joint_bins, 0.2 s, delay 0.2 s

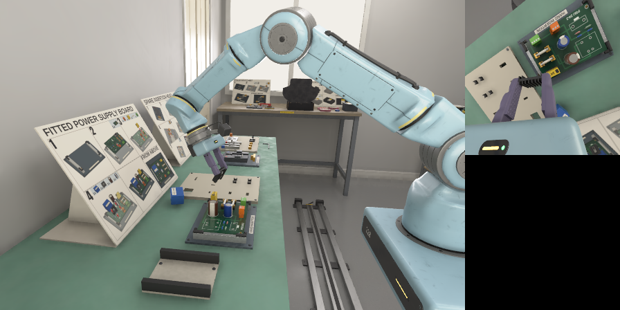R joints 7 53 -16 76 -19 101 -38, 565 -137 117, -48 16 -86, 32 95 0, 34. Torso joints 584. Camera 433 580 383, 12 -95 -29, -99 -13 2

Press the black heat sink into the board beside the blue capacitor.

115 135 137 132 105 154 114 1 128
